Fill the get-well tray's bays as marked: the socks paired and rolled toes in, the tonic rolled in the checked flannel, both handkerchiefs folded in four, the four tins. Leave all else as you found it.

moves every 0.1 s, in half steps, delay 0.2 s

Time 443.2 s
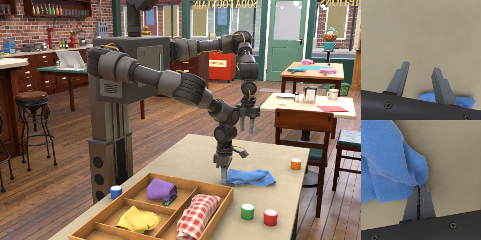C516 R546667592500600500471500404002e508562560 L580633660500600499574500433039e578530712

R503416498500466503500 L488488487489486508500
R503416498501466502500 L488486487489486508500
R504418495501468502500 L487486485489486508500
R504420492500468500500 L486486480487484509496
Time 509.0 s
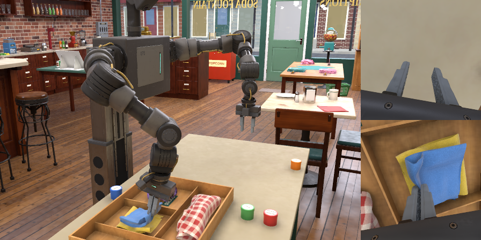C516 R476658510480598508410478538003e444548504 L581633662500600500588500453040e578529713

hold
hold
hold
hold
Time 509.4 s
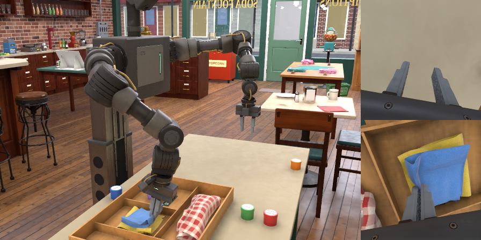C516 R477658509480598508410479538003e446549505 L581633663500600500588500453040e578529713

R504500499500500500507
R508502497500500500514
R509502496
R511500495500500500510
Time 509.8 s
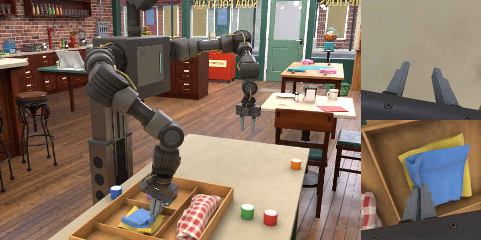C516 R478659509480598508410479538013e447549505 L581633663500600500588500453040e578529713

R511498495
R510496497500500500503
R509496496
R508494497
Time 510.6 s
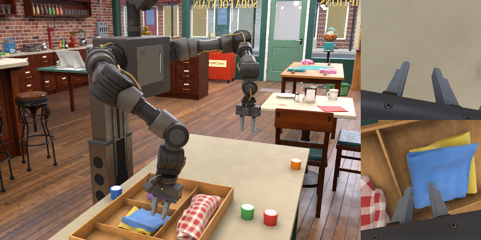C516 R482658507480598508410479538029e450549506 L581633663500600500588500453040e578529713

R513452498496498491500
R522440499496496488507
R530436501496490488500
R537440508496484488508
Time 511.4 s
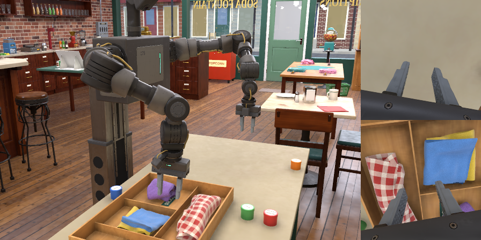C516 R493637509493600501403493525057e445538504 L581633663500600500588500453040e578529713

R562474517499470496500
R560478519499468496504
R562482517499466496500
R560484516500466497503
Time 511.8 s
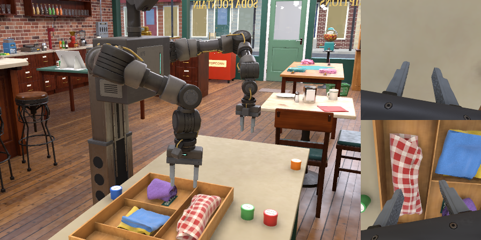C516 R506631512497600500400497503066e454533507 L581633663500600500588500453040e578529713

R558488515500468497500
R556492516500468497500
R545496512502474499500
R531498509500482500500
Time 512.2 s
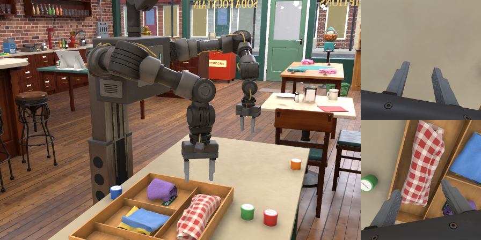C516 R518629516499600500402499479069e464532512 L581633663500600500588500453040e578529713

R515500504500490500500
hold
hold
hold
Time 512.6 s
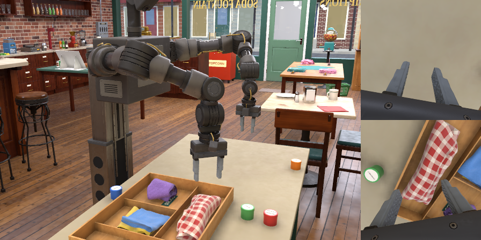C516 R522629517499600500404499470069e468531514 L581633663500600500588500453040e578529713

R507500503499494498500
R515502507498486497500
R524506510498476497500
R530512511497470495500
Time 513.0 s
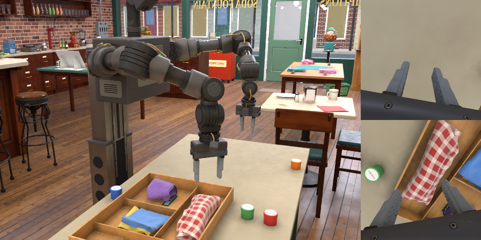C516 R524629517500600500406500466069e469531514 L581633663500600500588500453040e578529713

R535516512497468495500
R538520512497468495500e531504519
R543524511497468495500
R545526512495468493500
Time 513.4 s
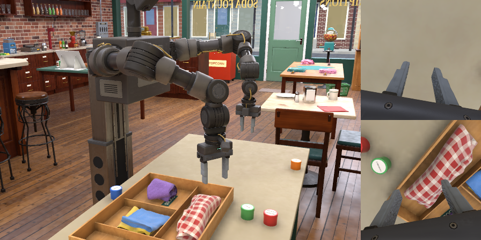C516 R531632519503600498416502446069e475533518 L581633663500600500588500453040e578529713

R548530512495468493500
R551532513494468495500
R555536512493468493500e537534528
R560538511493470493500e538544532
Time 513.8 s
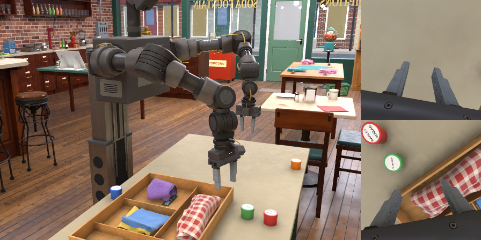C516 R540638522507600496430502428069e483536523 L581633663500600500588500453040e578529713

R561544510493472493500
R559548510494472495500
R547558508495478496500
R536564502495486496500e528564539
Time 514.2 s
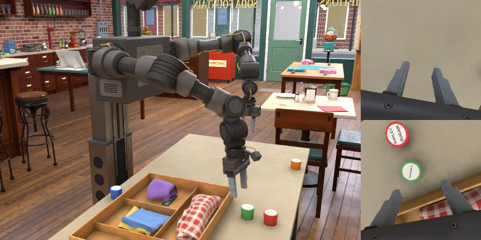C516 R553647524513599493447501415069e491546531 L581633663500600500588500453040e578529713

R520574500e517572534
R508574497e511568532
R503560498e505558528
R502540499e501544519
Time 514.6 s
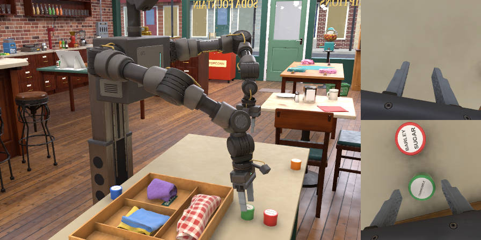C516 R558662524514599492453500412069e496559539 L581633663500600500588500453040e578529713

R500520500
R498508501
hold
R497500500500500500473
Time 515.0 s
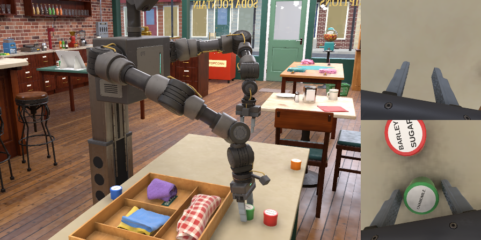C516 R558667524515599492453500412069e496565542 L581633663500600500588500453040e578529713

R499500498
hold
hold
hold
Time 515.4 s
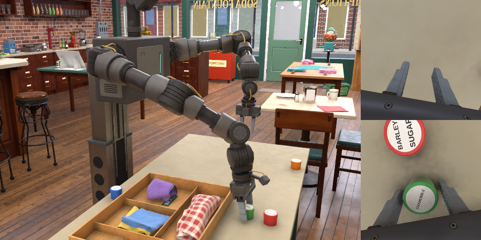C516 R558667524515599492453500412055e496565542 L581633663500600500588500453040e578529713

hold
hold
R500500500500500500495
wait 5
R498478501
R497456502
R493430497
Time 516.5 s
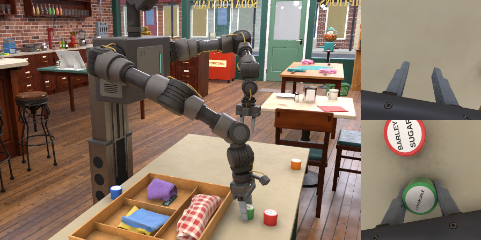C516 R558667524515599492453500412046e496565542 L581633663500600500588500453040e578529713

R483418493
R471420474500498500500
R460432458
R451446442501498502500
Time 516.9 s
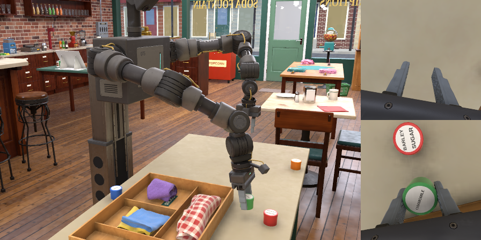C516 R556653523515599491453500412046e491552531 L581633663500600500588500453040e578529713

R448456434503496500500
R444468429
R443478430500496500500
R439488433
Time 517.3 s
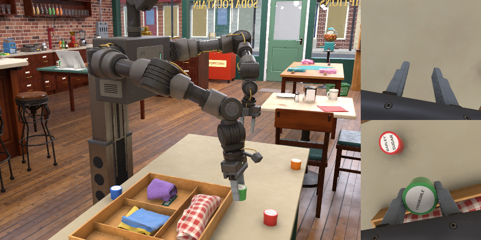C516 R546642511515599493455500411046e479544520 L581633663500600500588500453040e578529713

R437494429500496500500
R435500431
R434500432500498500500
R433500435500496500500
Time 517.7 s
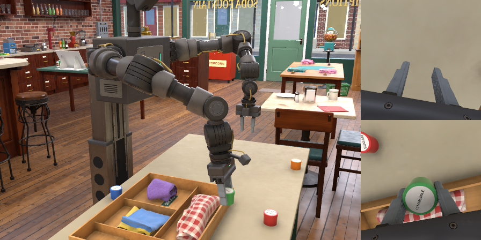C516 R533640497515599493457500410046e468542513 L581633663500600500588500453040e578529713

R432500433
R433500435500498500500
R433502437500498500500
R432504436498498501500
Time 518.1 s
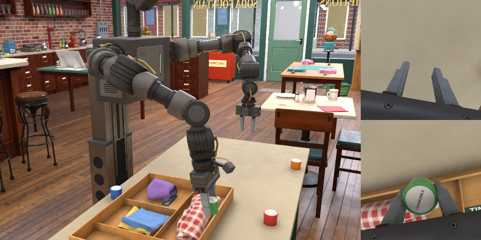C516 R521640485515599493459500409046e459542509 L581633663500600500588500453040e578529713

R429504435
R431508438e458518486
R432518443e459528490
R440538454
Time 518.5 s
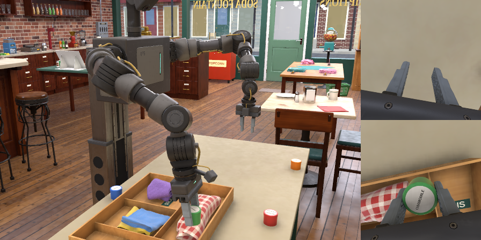C516 R507641471515599493460500408046e450542506 L581633663500600500588500453040e578529713

R453558465
R473578480
R493584493
R501572502
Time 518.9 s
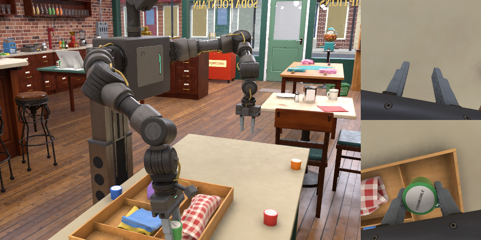C516 R494648462515599494460500408046e444549504 L581633663500600500588500453040e578529713

R501552502
R498526501 L498500501
R498508501
hold
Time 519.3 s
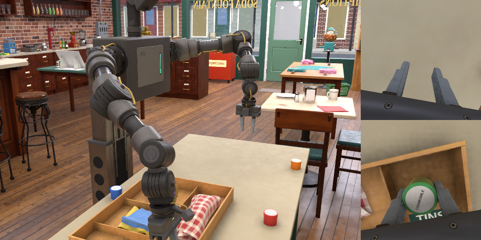C516 R493663461515599493460500408046e449560507 L581633662500600500588500453040e578529713

hold
hold
R501500502
R500504500
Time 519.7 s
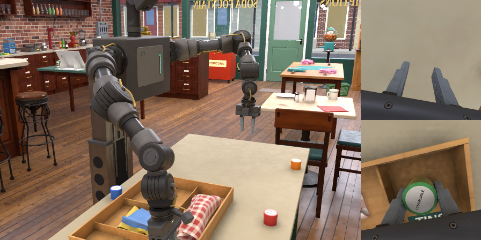C516 R493664461515599493460500408046e449561508 L581633663500600500588500453040e578529713

R500506500
R500506500
R500506500
R500506500
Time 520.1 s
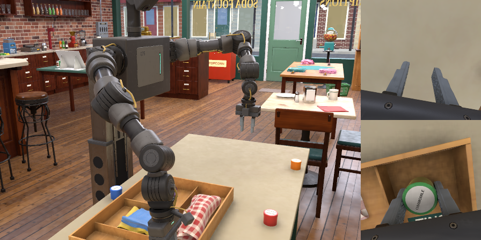C516 R493665461515599493460500408046e450562508 L581633663500600500588500453040e578529713

R498506501
R500500500
hold
R500500500
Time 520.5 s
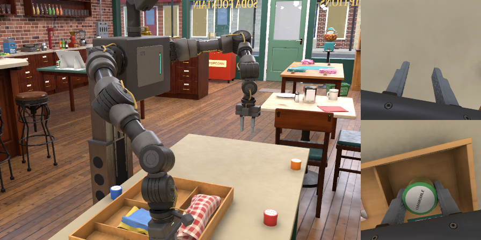C516 R493666461515599493460499408046e450563508 L581633663500600500588500453040e578529713

hold
hold
hold
R500500500500498500512
hold
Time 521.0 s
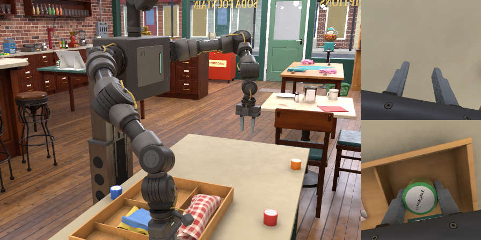C516 R493666461515599493460500408046e450563508 L581633663500600500588500453040e578529713

hold
hold
hold
hold
